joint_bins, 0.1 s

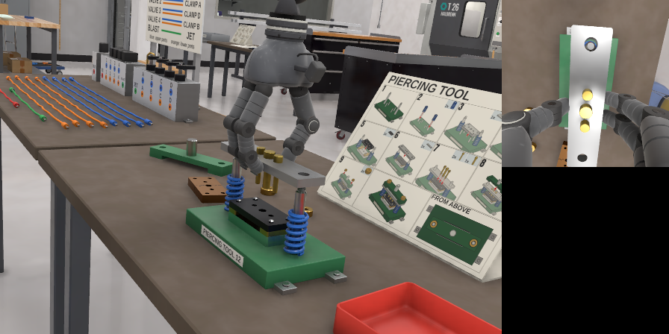R joints 121 37 -122 98 -74 22 -41, 803 -263 150, -1 1 -100, -99 -16 1, 43, tips 0 -32 176, 15 34 178, -15 33 178. Torso joints 673. Base. Camera 427 -1002 360, 41 87 -27, 91 -40 10

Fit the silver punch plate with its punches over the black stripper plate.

127 128 128 129 128 127 128 47 128 128 128 128 128 128 128 128 128 128 128 128 128
